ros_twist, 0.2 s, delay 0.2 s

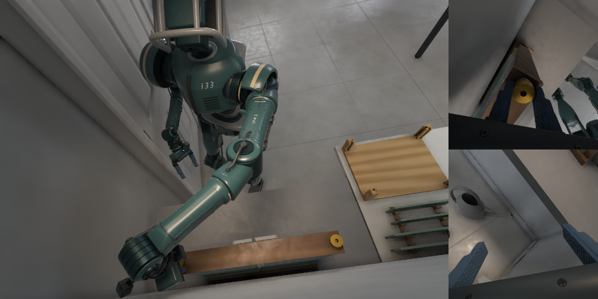R 293 -73 46, 42 60 -68, 83 5 56, 110. L 621 239 439, 0 0 -100, -60 -80 0, 29. Base. Camera 539 448 1076, -36 -35 -87, -47 87 -16

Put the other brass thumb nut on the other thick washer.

right_twist: {linear: {x: 0.000, y: 0.000, z: 0.000}, angular: {x: 0.00, y: 0.00, z: 0.00}}
right_gripper: {position: 0.110}
left_twist: {linear: {x: 0.014, y: 0.005, z: 0.000}, angular: {x: 0.00, y: 0.00, z: 0.00}}
left_gripper: {position: 0.016}
cmd_vel: {linear: {x: 0.000, y: 0.000}, angular: {z: 0.00}}
